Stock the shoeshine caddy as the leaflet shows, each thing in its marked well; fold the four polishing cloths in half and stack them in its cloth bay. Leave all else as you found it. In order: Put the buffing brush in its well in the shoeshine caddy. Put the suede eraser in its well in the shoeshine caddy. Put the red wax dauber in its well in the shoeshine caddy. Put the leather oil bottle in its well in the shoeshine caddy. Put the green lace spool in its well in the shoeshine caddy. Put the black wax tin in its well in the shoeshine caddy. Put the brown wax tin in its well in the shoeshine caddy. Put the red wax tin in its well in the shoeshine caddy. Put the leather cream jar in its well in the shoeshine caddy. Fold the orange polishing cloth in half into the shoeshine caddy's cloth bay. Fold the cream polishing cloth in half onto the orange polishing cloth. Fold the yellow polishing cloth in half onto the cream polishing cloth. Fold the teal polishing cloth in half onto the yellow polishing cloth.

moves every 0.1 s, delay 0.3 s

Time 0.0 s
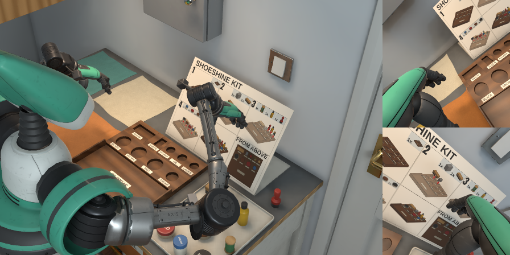C540 R526745534500600499574501568096t515488623i521606624m504606625r487607622l472604602e518726437 L422740569500600500426500433096t515512623i521394624m504394625r487393622l472396602e354758539

hold
B498502500
B493508500
B487516500
B482524500
B477529500
L497500501 B473533500
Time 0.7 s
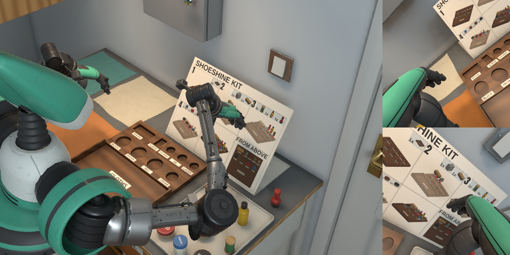C540 R524745534499600499574501568096t515488623i521606624m504606625r487607622l472604602e516726438 L420740569500600500426500433096t515512623i521394624m504394625r487393622l472396602e352758540

B471536500
B472536500
B473534500
B476530500
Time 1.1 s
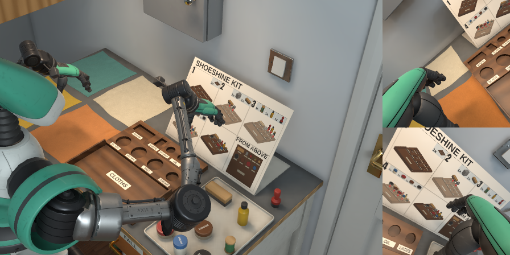C540 R507745537500600499574501568096t515488623i521606624m504606625r487607622l472604602e501726440 L402740572500600500426500433096t515512623i521394624m504394625r487393622l472396602e337758542

B480525500
R502500499 B486518500
B492510500
hold
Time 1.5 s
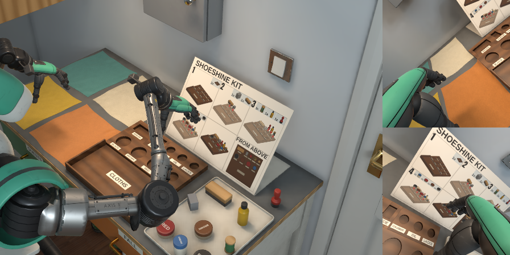C540 R488745540500600499574501568096t515488623i521606624m504606625r487607622l472604602e482726443 L384740575501600500426501433096t515512623i521394624m504394625r487393622l472396602e318758545

hold
hold
hold
hold
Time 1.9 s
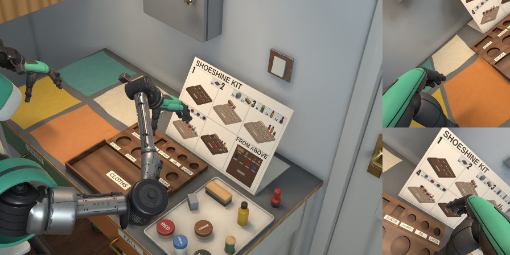C540 R484745540500600499574501568096t515488623i521606624m504606625r487607622l472604602e476726444 L380740576500600500426500433096t515512623i521394624m504394625r487393622l472396602e312758546

hold
hold
hold
hold
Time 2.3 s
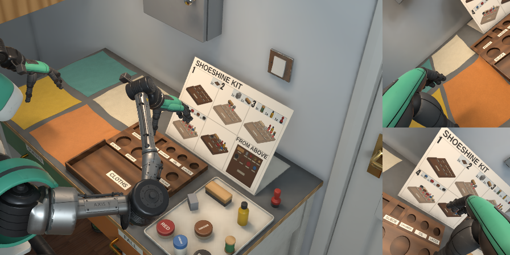C540 R484745540500600499574501568096t515488623i521606624m504606625r487607622l472604602e476726444 L380740576500600500426500433096t515512623i521394624m504394625r487393622l472396602e312758546

Ri501500500r500492501l500499501
Ri502500500m501500500r500462496l502480507
Rm502500500r502437471l505448498
Ri502500500m502500500r502446450l507437471
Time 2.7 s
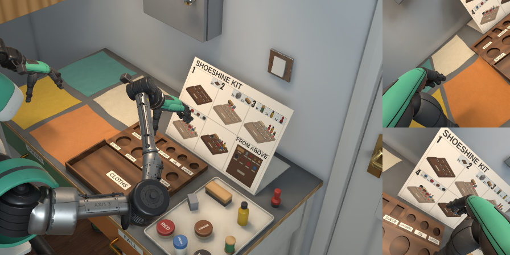C540 R484745540500600499574501568096t515488623i521606624m504606625r487607622l472604602e476726444 L380740576500600500426500433096t515512623i521394624m504394625r487393622l472396602e312758546

Rr502473451l505458452
Rr501495472
Rl500500482
hold
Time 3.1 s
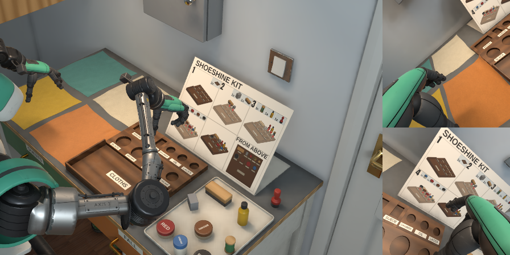C540 R484745540500600499574501568096t515488623i523605624m506606625r489541584l478543590e476726444 L380740576500600500426500433096t515512623i521394624m504394625r487393622l472396602e312758546

R502500498t500505501i500492501m500494500r500500499l501500498
R505501495t500511501i500486501m500489500r500500499
R511503490t500511501i500486501m500488500
R519506484500499500500t500513500i500489500m500488500
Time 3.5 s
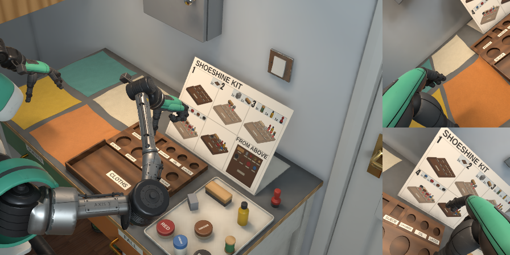C540 R484745540500600499574501568096t515488623i524605624m506606625r490540567l478538561e476726444 L380740576500600500426500433096t515512623i521394624m504394625r487393622l472396602e312758546

R526508477500498500500t500511500i500496500m500489500
R530510473t500506500i500496500m500495500
R533510471501499500500i500501500m501500500
R533511471501498500500t500508500i500496500m500497500r500500499l500500499
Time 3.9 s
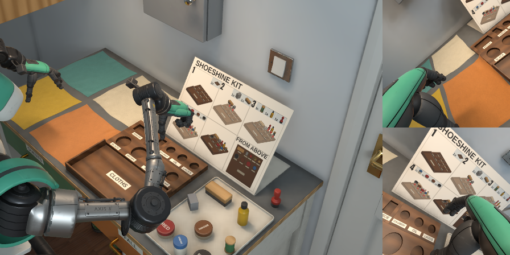C540 R492747534500600499573501569069t515504624i524588626m506590625r490540566l479539560e478727436 L380740576500600500426500433096t515512623i521394624m504394625r487393622l472396602e312758546

R533511471t500502500i500499500m500497500
R533512472500499499500t500507500i500497500m500496500e502498471
R531517474500499499500t500498500i500500499m500499500e500498474
R529524477500499500500r500500501
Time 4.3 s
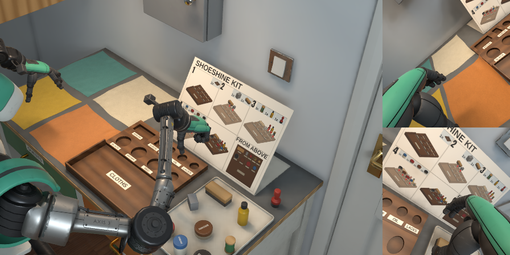C540 R507752521499600500571500570060t515511624i524585626m506586625r490540566l479539559e479729423 L380740576500600500426500433096t515512623i521394624m504394625r487393622l472396602e312758546

R525529482i500501500m500501500
R519530487t500498500
R513524492
R508517495
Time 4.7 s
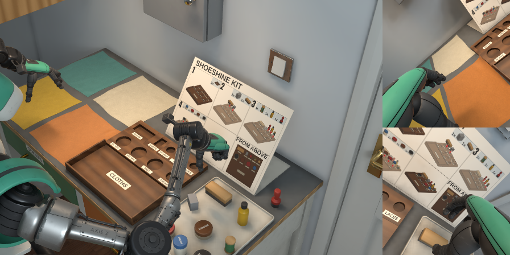C540 R519762511500600500570500571061t515509624i524585625m506585625r490540566l479539559e479729413 L380740576500600500426500433096t515512623i521394624m504394625r487393622l472396602e312758546

R504509497
hold
R500500500
hold
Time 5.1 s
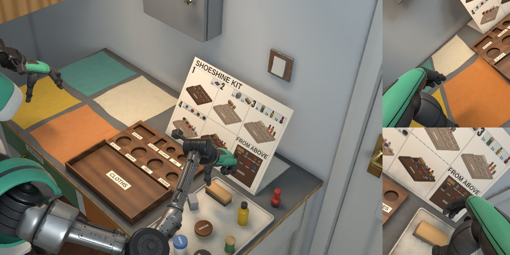C540 R523770509500600500570500571062t515509624i524586625m506585625r490540566l479539559e478731412 L380740576500600500426500433096t515512623i521394624m504394625r487393622l472396602e312758546

hold
hold
hold
R499499500
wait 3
R500502500t500505500i500495500m500495500
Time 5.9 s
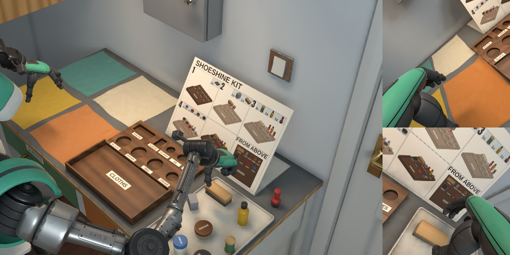C540 R523770509500600500570500571062t515509624i524586625m506585625r490540566l479539559e478731412 L380740576500600500426500433096t515512623i521394624m504394625r487393622l472396602e312758546

R500505500
R500510499t500501500i499500500m500499500
R500514499t500508499i500497499m500496499r500501499
R500518499t500501500i500499500m500499500r500501500
R501520499t500507500i500495500m500496500r500500499
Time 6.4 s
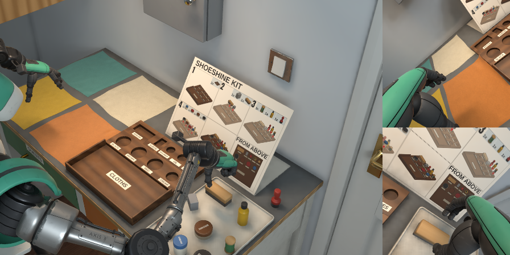C540 R523772509500600500570500571054t515512624i524582625m506581625r490540566l479539559e477732412 L380740576500600500426500433096t515512623i521394624m504394625r487393622l472396602e312758546

R501520499t500497500i500500501m500501500r500500501
R500517499
R499511499i500501500m500501500l500500501
R500507499
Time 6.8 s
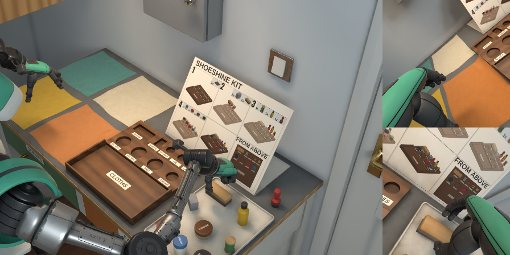C540 R523780508500600500570500571048t515517624i523579625m506579625r490540566l479539559e476734411 L380740576500600500426500433096t515512623i521394624m504394625r487393622l472396602e312758546

R500503500
Rr500500499
hold
hold
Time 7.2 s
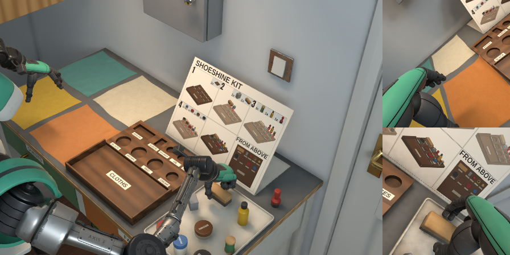C540 R523784508500600500570500571052t515513624i523580626m506580625r490540567l479539560e475736411 L380740576500600500426500433096t515512623i521394624m504394625r487393622l472396602e312758546

Rt500505500i500495500m500495500
hold
Rt500505500i500495500m500495500
Rt500504500i500495500m500495500
Rt500504500i500495500m500495500
Ri500495500m500495500
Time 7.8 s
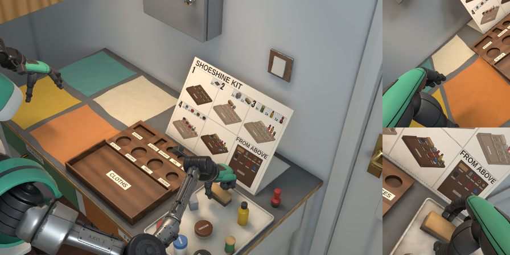C540 R523784508500600500570500571044t515517624i523576626m506576625r490540566l478539560e475736411 L380740576500600500426500433096t515512623i521394624m504394625r487393622l472396602e312758546

Rt500503500i500495500m500495500
Rt500504500i500495500m500495500
Rt500499500i500499500m500499500
Rt500507499i500497499m500498499r500500499l500500499
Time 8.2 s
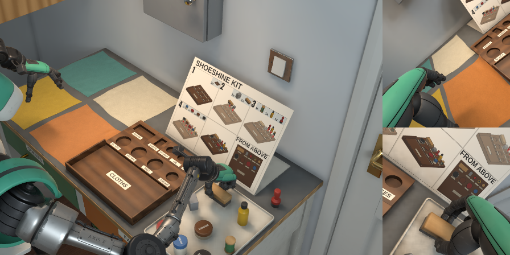C540 R523784508500600500570500571035t515520624i523571626m506571625r490540566l478539560e475736411 L380740576500600500426500433096t515512623i521394624m504394625r487393622l472396602e312758546

Rt501515497i499494498m500494498r500500497l501500497
Rt502521495i499491498m500491497
Ri499491498r500500497l501501497
Rt502520495i499489497m499490496r500500497l501501497
hold
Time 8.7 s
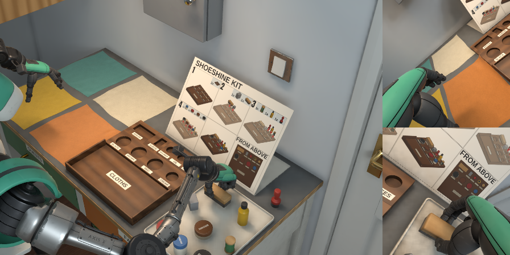C540 R523784508500600500570500571032t515522624i524568625m506569625r490540564l479539558e475736411 L380740576500600500426500433096t515512623i521394624m504394625r487393622l472396602e312758546

Rr500500497l500500498
Rm500490497r500500497l500500498
R500497500
R500492500r500501498l500501498
R500483500
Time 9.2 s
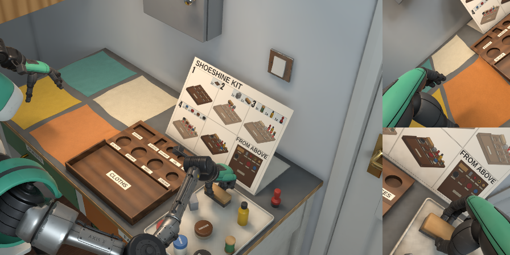C540 R523784508500600500570500571031t515522624i524568625m506568625r490540560l479540555e475736411 L380740576500600500426500433096t515512623i521394624m504394625r487393622l472396602e312758546

R500474500
R494470506r499501499l500501499e506489504
R486471516
R478479525
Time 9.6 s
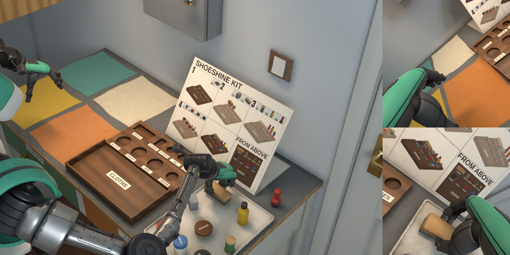C540 R523781508500600500570500571031t515522624i524568625m507568625r490541558l479540552e476735411 L380740576500600500426500433096t515512623i521394624m504394625r487393622l472396602e312758546

R473489531r500501499
R471497534
R471500534
R471500534
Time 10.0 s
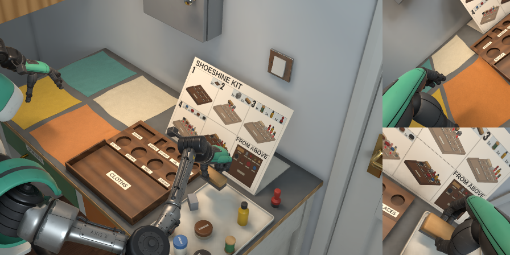C540 R518769514500600500570500571031t515522624i524568625m507568625r490542557l478541551e478732415 L380740576500600500426500433096t515512623i521394624m504394625r487393622l472396602e312758546

R470500534500499500500
R470500534
R471499534e493499531
R471499534e492498532
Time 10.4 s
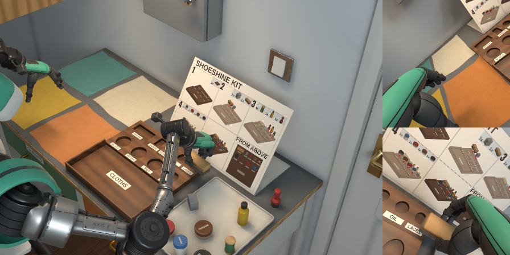C540 R506769529500600500570500571031t515522624i524568625m507568625r490542556l478541551e476735428 L380740576500600500426500433096t515512623i521394624m504394625r487393622l472396602e312758546

R470499534e489498533
R470500534e487499533
R470499534e485497533
R470500534
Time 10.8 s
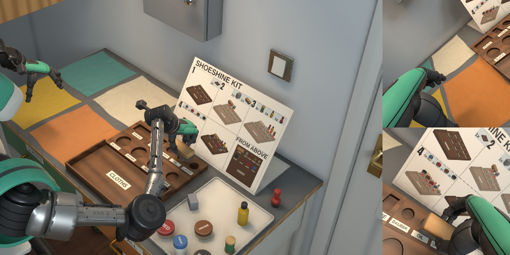C540 R493769544500600500570500572031t515522624i524568625m507568625r490542556l478541551e473735442 L380740576500600500426500433096t515512623i521394624m504394625r487393622l472396602e312758546

R471499534
R471500533
R471499534501499500500
R470500534e476488532
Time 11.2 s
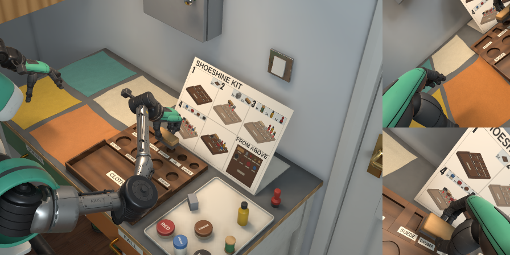C540 R478769561500600499570500572031t515522624i524568625m507568625r490542556l478541551e464733460 L380740576500600500426500433096t515512623i521394624m504394625r487393622l472396602e312758546

R470503534e477481531
R475508528e480479526
R483518518e485486517
R492521509e491493509
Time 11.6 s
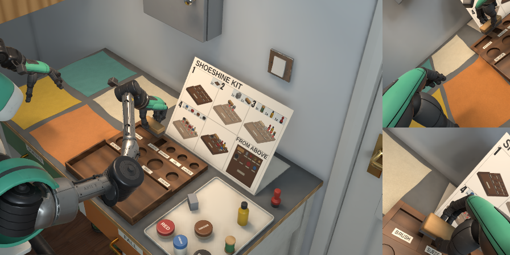C540 R467769574500600500569501572031t515522624i524568625m507568625r490542556l478541551e456730471 L380740576500600500426500433096t515512623i521394624m504394625r487393622l472396602e312758546

R498517503e496499504
R500509500e500501501
Re502500500
R500500500
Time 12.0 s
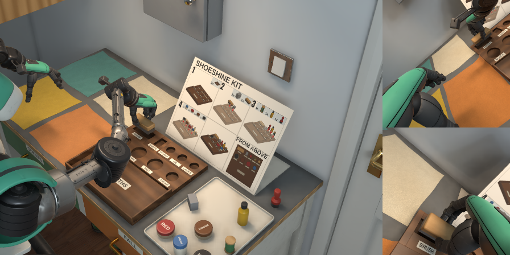C540 R459776583500600500569500572031t515522624i524568625m507568625r490542556l478541551e449724479 L380740576500600500426500433096t515512623i521394624m504394625r487393622l472396602e312758546

hold
hold
R500501500
R501503500499499500500
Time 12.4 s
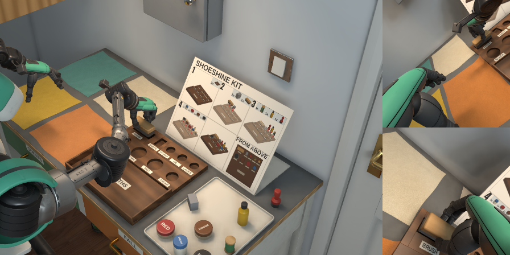C540 R459778583500600500569500572031t515522624i524568625m507568625r490542556l478541551e449724479 L380740576500600500426500433096t515512623i521394624m504394625r487393622l472396602e312758546

R501504501e498497502
R501503501e500495501
R501503500e501497500
R500504500
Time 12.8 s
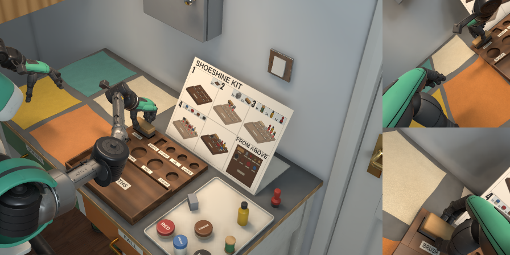C540 R459779583500600499569500573031t515522624i524568625m507568625r490542556l478541551e449724479 L380740576500600500426500433096t515512623i521394624m504394625r487393622l472396602e312758546

R500504500
R500504500
R500504500
R500504500
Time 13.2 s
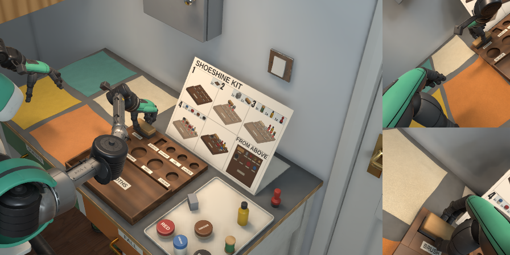C540 R460781583500600499569500573031t516522624i524568625m507568625r490542556l478541551e448723480 L380740576500600500426500433096t515512623i521394624m504394625r487393622l472396602e312758546

R500504500
R500504499
R500503499
R500503500
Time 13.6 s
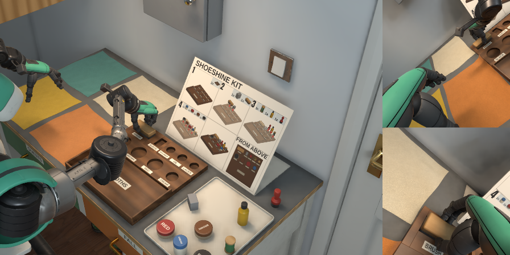C540 R460783583500600499569500573031t516522624i524568625m507568625r490542556l478541551e447724480 L380740576500600500426500433096t515512623i521394624m504394625r487393622l472396602e312758546

R500500500
hold
R500500500
hold
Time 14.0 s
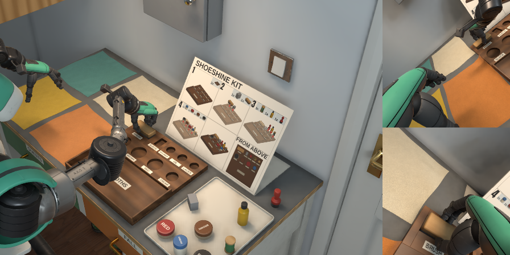C540 R460783583500600500569500573031t516522624i524568625m507568625r490542556l478541551e447724480 L380740576500600500426500433096t515512623i521394624m504394625r487393622l472396602e312758546

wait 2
Rt501514497i499494499m500494498
Rt500503500i500499500m500499500
Rt500499500i500501500m500501500
Rt500499500i500501500m500501500
Rt500498500i500502500m500502500
Rt500498500i500502500m500502500
Rt500493500i500508500m500508500r500499502l500499501
Ri500509500m500509500r500497503l500499504
Rt500497500r500499506l500499503
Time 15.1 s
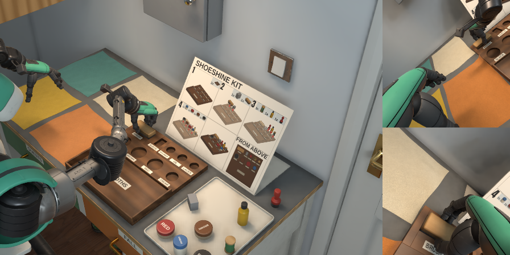C540 R460783583500600499569500573036t516519624i524570625m507570625r490542556l478541551e447724480 L380740576500600500426500433096t515512623i521394624m504394625r487393622l472396602e312758546

Rr500499504l501499505
Rr500500503l500500503
Rr500500502l500500503
Rt499500500r500500502l500500502
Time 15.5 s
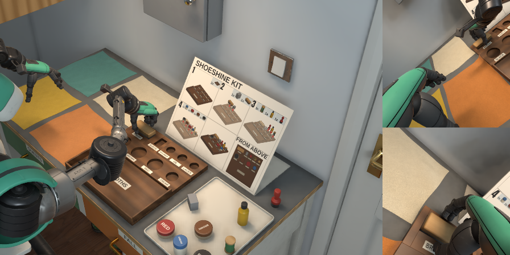C540 R460783583500600499569500573050t516514624i524579625m507579625r490540561l478540555e447724480 L380740576500600500426500433096t515512623i521394624m504394625r487393622l472396602e312758546

Rr500500502
Rr500500502
Rr500500502
Rl501499501
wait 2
R500500499
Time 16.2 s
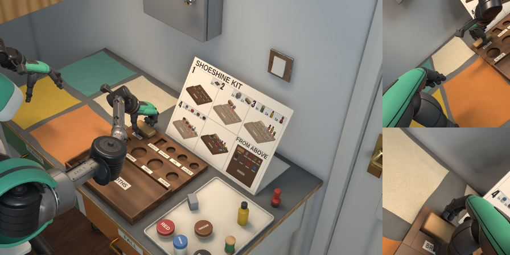C540 R460783583500600499569500573050t515514624i524579625m507579625r490540566l479539559e447724480 L380740576500600500426500433096t515512623i521394624m504394625r487393622l472396602e312758546

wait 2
R500494500t500499500i500501500m500501500
R500488500t500496500i500504500m500504500
R500477499e509486497
R502470496501499500500e516481494
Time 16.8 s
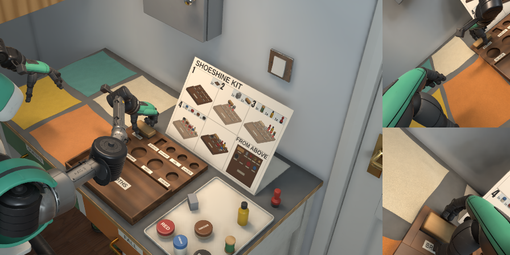C540 R460783583500600499569500573050t515514624i524579625m507579625r490540566l479539560e448724480 L380740576500600500426500433096t515512623i521394624m504394625r487393622l472396602e312758546

R508468485501495500500
R514473472500491501500
R520483463500488501500
R522493459500486500500
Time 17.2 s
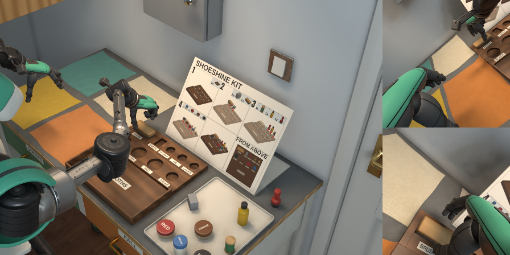C540 R460775582501600500568500573057t515511624i524583625m507583625r490540566l479539560e452719479 L380740576500600500426500433096t515512623i521394624m504394625r487393622l472396602e312758546

R522498457499485500500
R522498457499485500500
R523498457499485501500
R523499457499485501500
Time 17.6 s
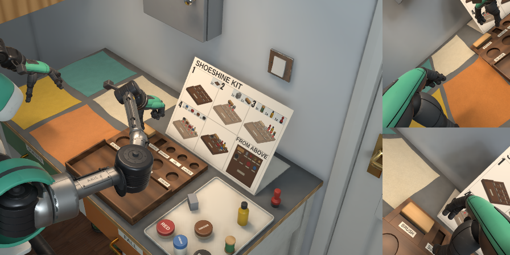C540 R468767568501600501555499583058t515511624i524583625m507583625r490540566l479539560e468718462 L380740576500600500426500433096t515512623i521394624m504394625r487393622l472396602e312758546

R523499457500485500500
R523498457500485500500
R523499457499485501500
R523498457499485501500
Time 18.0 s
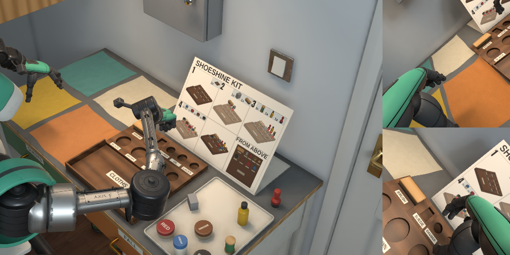C540 R477766550500600500535500594058t515511624i524583625m507583625r490540566l479539560e479719442 L380740576500600500426500433096t515512623i521394624m504394625r487393622l472396602e312758546

R523499457500485500500
R523498457500485500500e500494462
R523499457499485500500
R523499457499485500500
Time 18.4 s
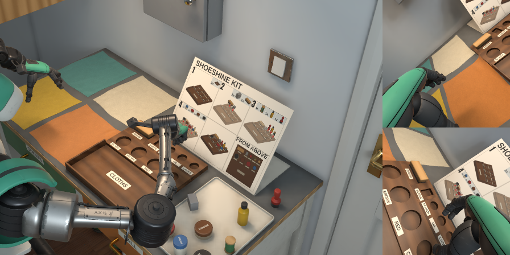C540 R487765532500600500514500599058t515511624i524583625m507583625r490540566l479539560e482719423 L380740576500600500426500433096t515512623i521394624m504394625r487393622l472396602e312758546

R523501457500485501500
R522504459500486501500
R517514470499490500500
R510523482499494500500
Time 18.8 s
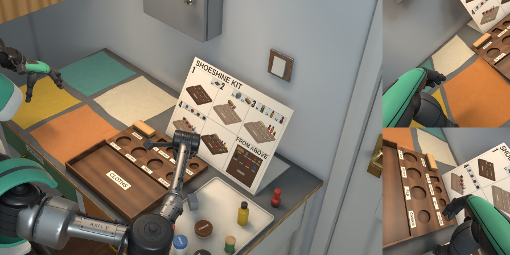C540 R496765513501600500492500600058t515511624i524583625m507583625r490540566l479539560e481717407 L380740576500600500426500433096t515512623i521394624m504394625r487393622l472396602e312758546

R505522492
R502515497500499500500
R500507500
hold
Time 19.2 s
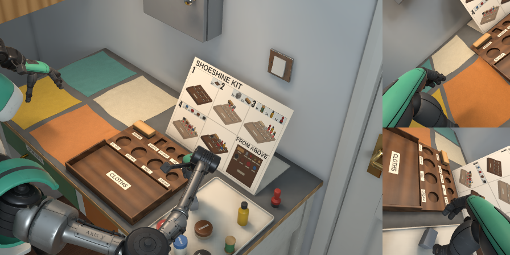C540 R503770500500600500476500597058t515511624i524583625m507583625r490540566l479539560e479718400 L380740576500600500426500433096t515512623i521394624m504394625r487393622l472396602e312758546

hold
R500501500
R500504500
R500508500
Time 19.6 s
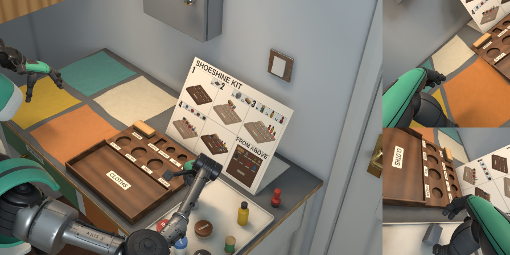C540 R503774500500600500475500597058t515511624i524583625m507583625r490540566l479539560e479719400 L380740576500600500426500433096t515512623i521394624m504394625r487393622l472396602e312758546

R501511500
R501514500
R500516500e501502503
R500515500499500500500
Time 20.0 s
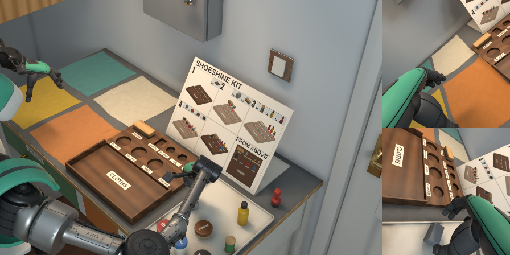C540 R504777500500600500475500597058t515511624i524583625m507583625r490540566l479539560e479720401 L380740576500600500426500433096t515512623i521394624m504394625r487393622l472396602e312758546

R501512500
R500508500
R500505500
R500502500
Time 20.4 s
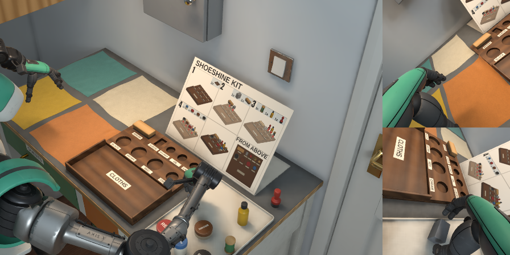C540 R504783500500600500475500597058t515511624i524583625m507583625r490540566l479539560e479721402 L380740576500600500426500433096t515512623i521394624m504394625r487393622l472396602e312758546

hold
hold
Rt500504500i500497500m500497500
Rt500506500i500495500m500495500
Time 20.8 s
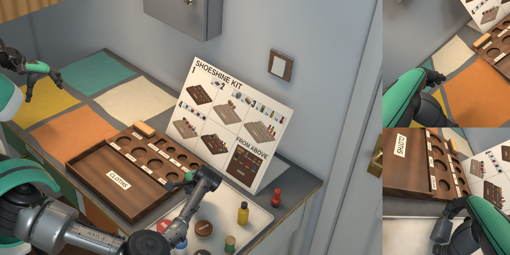C540 R504785500500600499475500597058t515511624i524583625m507583625r490540566l479539560e479722402 L380740576500600500426500433096t515512623i521394624m504394625r487393622l472396602e312758546

hold
Rt500505500i500495500m500495500
Rt500504500i500495500m500495500
Ri500495500m500495500
Rt500504500i500495500m500495500
Rt500504500i500495500m500495500
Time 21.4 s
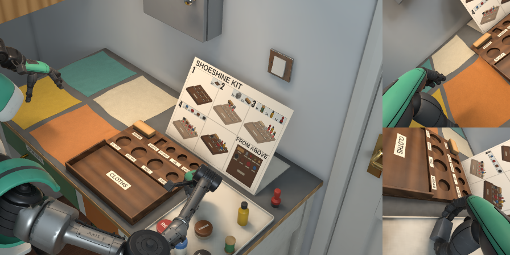C540 R504785500500600500475500597047t515516624i524578625m507578625r490540566l479539560e479722402 L380740576500600500426500433096t515512623i521394624m504394625r487393622l472396602e312758546

Rt500504500i500495500m500495500
Ri500498499m499498499
Rt501510498i499496499m499496498r500500498l500501498
Rt502517496i499493498m499494497r500500497l500500497
